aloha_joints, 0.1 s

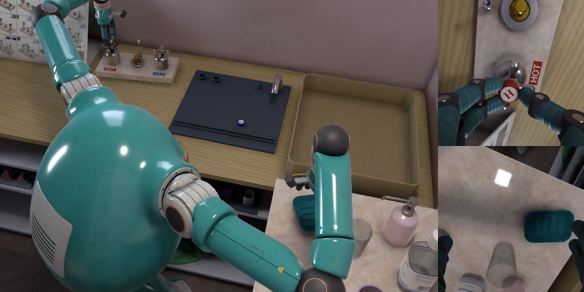R joints 10 94 42 127 -67 111 166, 303 -383 254, 0 1 -100, 50 87 0, 126, tips 0 -75 146, 12 74 147, -12 74 147. L joints 26 104 -21 62 -70 82 -157, 376 698 132, 0 -1 -100, -67 -74 0, 15, tips 0 16 145, 12 -16 146, -12 -15 147. Torso joints 425. Base. Camera -314 -738 1187, 45 51 -73, 76 -65 1
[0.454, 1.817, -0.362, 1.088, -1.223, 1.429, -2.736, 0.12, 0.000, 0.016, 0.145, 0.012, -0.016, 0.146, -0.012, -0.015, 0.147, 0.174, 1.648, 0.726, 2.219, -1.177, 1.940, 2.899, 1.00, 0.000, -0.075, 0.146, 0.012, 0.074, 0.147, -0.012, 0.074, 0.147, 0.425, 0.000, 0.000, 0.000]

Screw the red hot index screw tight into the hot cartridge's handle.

[0.456, 1.815, -0.364, 1.082, -1.224, 1.430, -2.710, 0.15, 0.000, 0.019, 0.145, 0.012, -0.018, 0.146, -0.012, -0.018, 0.147, 0.175, 1.650, 0.726, 2.219, -1.176, 1.939, 2.900, 1.00, 0.000, -0.075, 0.146, 0.012, 0.074, 0.147, -0.012, 0.074, 0.147, 0.425, 0.000, 0.000, 0.000]
